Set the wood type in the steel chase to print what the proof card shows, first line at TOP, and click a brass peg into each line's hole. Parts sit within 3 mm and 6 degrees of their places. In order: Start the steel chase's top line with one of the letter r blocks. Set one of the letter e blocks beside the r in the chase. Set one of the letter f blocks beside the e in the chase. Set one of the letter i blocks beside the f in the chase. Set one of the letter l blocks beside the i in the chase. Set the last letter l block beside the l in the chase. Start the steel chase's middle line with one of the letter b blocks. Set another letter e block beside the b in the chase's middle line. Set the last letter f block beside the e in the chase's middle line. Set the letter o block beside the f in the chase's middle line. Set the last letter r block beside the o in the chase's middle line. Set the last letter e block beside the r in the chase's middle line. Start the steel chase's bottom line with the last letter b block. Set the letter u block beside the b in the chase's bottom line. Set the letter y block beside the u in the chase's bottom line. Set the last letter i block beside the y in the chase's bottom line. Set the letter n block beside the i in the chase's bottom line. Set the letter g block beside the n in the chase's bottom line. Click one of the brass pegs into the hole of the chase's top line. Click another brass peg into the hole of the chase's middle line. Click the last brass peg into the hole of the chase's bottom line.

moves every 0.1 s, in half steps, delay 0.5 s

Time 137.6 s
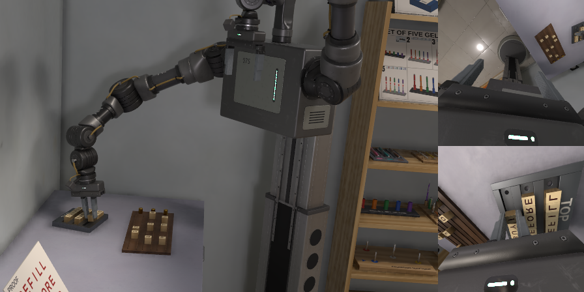C514 R402698732513599497404514524021e422591771 L521552651500600500436500577110e573470611

R500500500501500501510
R501500499
hold
hold
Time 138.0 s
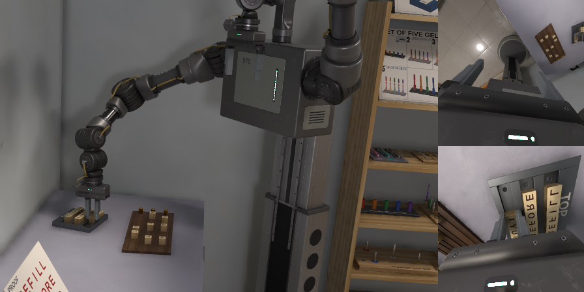C514 R402700734500600499403500524021e423592777 L521552652500600500436500577110e573470611

hold
R500498500
R500484500
R503470500
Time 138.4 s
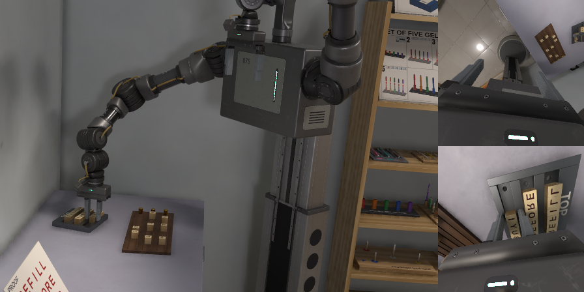C514 R403700734499600500403499524031e423592777 L521552651500600500436500577110e573470611

R517454506
R536448515
R565460529500496497500
R593478539500492497500
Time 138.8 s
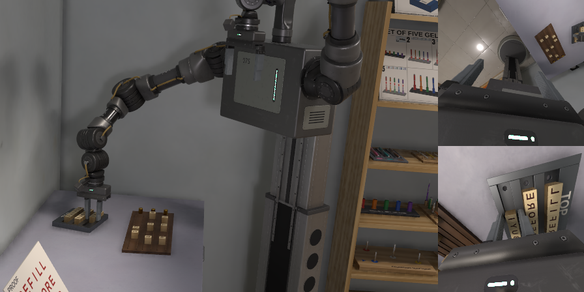C514 R403699734500600500403500524031e423591777 L521552651500600500436500577110e573470611

R607492545500486500500
R609498546500482500500e518490552
R609502546500480500500
R606502544499480499500
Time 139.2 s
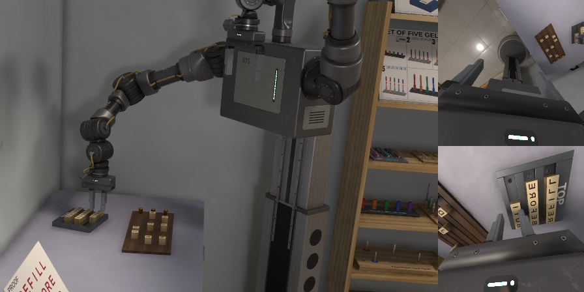C514 R410690737500600500403500523031e423586786 L521552651500600500436500577110e573470611

R602504542500480497500
R593506539501480499500
R571516530500482500500
R546522517499488499500
